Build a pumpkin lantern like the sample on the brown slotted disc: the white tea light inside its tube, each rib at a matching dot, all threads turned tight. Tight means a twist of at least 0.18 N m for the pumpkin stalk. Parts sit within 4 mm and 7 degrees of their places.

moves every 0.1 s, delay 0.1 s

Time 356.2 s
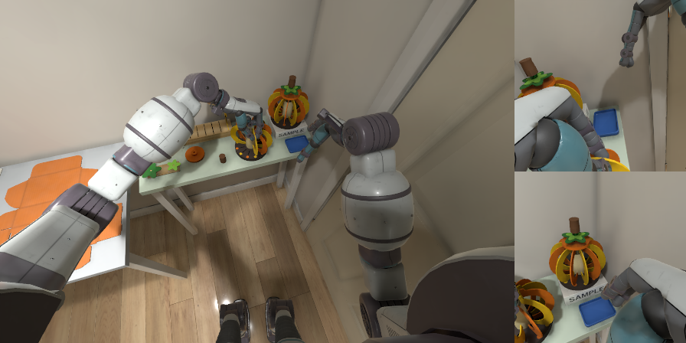C559 R546638355454588510541512590119t521486652i530630654m506630655e583656236 L501653377520595477414505449000t523450652i526433654m509444579e400622289

L500503501
L500502501
hold
L500501500
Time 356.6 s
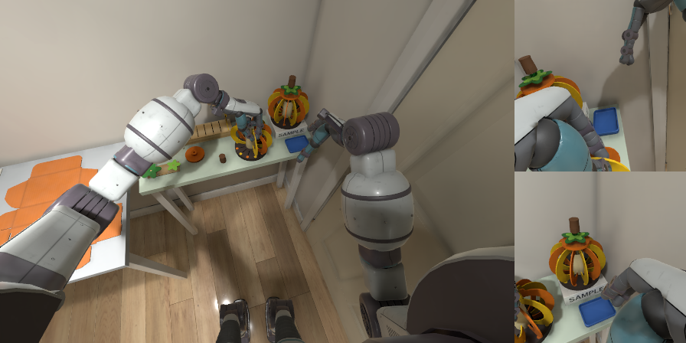C559 R545638355454588510541512590119t521486652i530630654m506630655e583656236 L501655377520595477414505449000t523450652i526433654m509444579e401623289

hold
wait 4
L500501501
hold
L500502500
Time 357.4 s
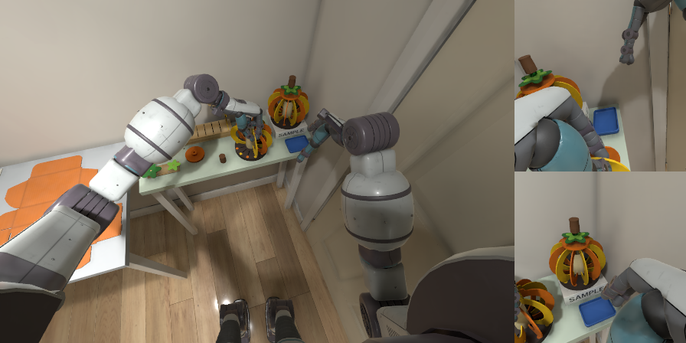C559 R545638356454588510541512590119t521486652i530630654m506630655e583656236 L501655377520595477414505449000t523450652i526433654m509444579e401623289

L500503500
L500504500
L500505502499500499500t504485495i501514495
L499505503498500499500
